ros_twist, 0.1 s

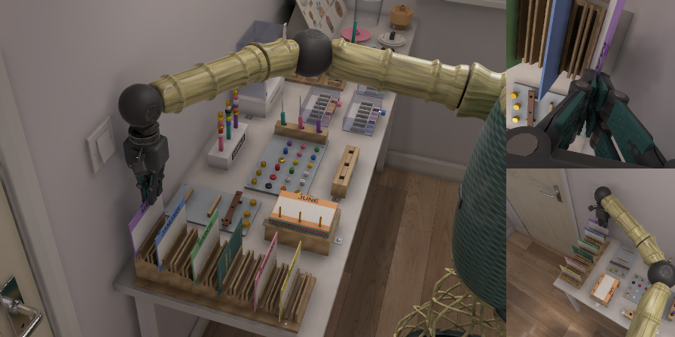R 868 140 197, -1 0 -100, 100 -10 -1, 2. Base. Camera 425 1061 1091, 17 -75 -64, -97 -23 1

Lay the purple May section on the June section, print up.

twist: {linear: {x: 0.002, y: -0.003, z: 0.208}, angular: {x: 0.00, y: 0.00, z: 0.00}}
gripper: {position: 0.000}
cmd_vel: {linear: {x: 0.000, y: 0.000}, angular: {z: 0.00}}
